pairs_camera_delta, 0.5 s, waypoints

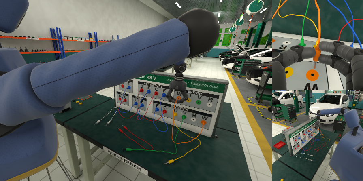R 291 85 899, 5 89 45, -90 -16 41, 5, tips 0 -15 159, 15 11 160, -15 12 161. Base. Camera 642, 1 -94 -34

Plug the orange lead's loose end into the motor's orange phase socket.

position x=+17 y=-8 z=+23 rotation rx=-1.0 ry=-0.7 rz=+0.4 grip=-5 thumb thumb_x=+0 thumb_y=+15 thumb_z=-10 index index_x=+0 index_y=-11 index_z=-6 middle middle_x=+0 middle_y=-14 middle_z=-8 | base forward=+0 left=+0 turn_left=+0.0
